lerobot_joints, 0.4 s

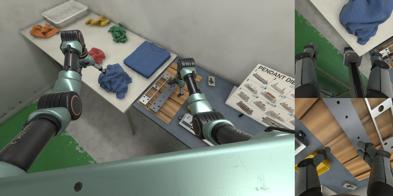R joints 26 3 67 4 -93 -13, 562 -260 93, 1 1 -100, 98 21 2, 67, tips 0 -43 146, 12 41 147, -12 41 147. L joints 51 0 49 0 -99 90, 657 238 218, 0 0 -100, 0 -100 0, 126, tips 0 75 145, 12 -74 147, -12 -74 147. Torso joints 863. Base. Camera 121 -9 807, 50 -7 -87, -14 -99 0
{"right_j1.pos": 26.3, "right_j2.pos": 3.2, "right_j3.pos": 67.3, "right_j4.pos": 3.7, "right_j5.pos": -92.8, "right_j6.pos": -13.3, "right_grip.pos": 53, "right_thumb_x.pos": 0.0, "right_thumb_y.pos": -42.8, "right_thumb_z.pos": 145.7, "right_index_x.pos": 11.5, "right_index_y.pos": 41.3, "right_index_z.pos": 146.9, "right_middle_x.pos": -11.5, "right_middle_y.pos": 41.4, "right_middle_z.pos": 146.5, "left_j1.pos": 50.7, "left_j2.pos": 0.0, "left_j3.pos": 48.7, "left_j4.pos": -0.1, "left_j5.pos": -99.4, "left_j6.pos": 90.0, "left_grip.pos": 100, "left_thumb_x.pos": 0.0, "left_thumb_y.pos": 75.1, "left_thumb_z.pos": 145.5, "left_index_x.pos": 11.5, "left_index_y.pos": -74.1, "left_index_z.pos": 146.5, "left_middle_x.pos": -11.5, "left_middle_y.pos": -74.1, "left_middle_z.pos": 146.5, "t1.pos": 862.5, "forward.pos": 0.0, "left.pos": 0.0, "turn_left.pos": 0.0}

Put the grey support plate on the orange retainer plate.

{"right_j1.pos": 31.8, "right_j2.pos": -2.1, "right_j3.pos": 54.8, "right_j4.pos": -2.0, "right_j5.pos": -86.7, "right_j6.pos": -38.9, "right_grip.pos": 53, "right_thumb_x.pos": 0.0, "right_thumb_y.pos": -42.7, "right_thumb_z.pos": 145.6, "right_index_x.pos": 11.5, "right_index_y.pos": 41.6, "right_index_z.pos": 146.8, "right_middle_x.pos": -11.5, "right_middle_y.pos": 42.1, "right_middle_z.pos": 146.5, "left_j1.pos": 50.7, "left_j2.pos": -0.1, "left_j3.pos": 48.8, "left_j4.pos": -0.1, "left_j5.pos": -99.5, "left_j6.pos": 90.0, "left_grip.pos": 100, "left_thumb_x.pos": 0.0, "left_thumb_y.pos": 75.2, "left_thumb_z.pos": 145.4, "left_index_x.pos": 11.5, "left_index_y.pos": -74.1, "left_index_z.pos": 146.5, "left_middle_x.pos": -11.5, "left_middle_y.pos": -74.1, "left_middle_z.pos": 146.5, "t1.pos": 862.5, "forward.pos": 0.1, "left.pos": 0.1, "turn_left.pos": 0.0}
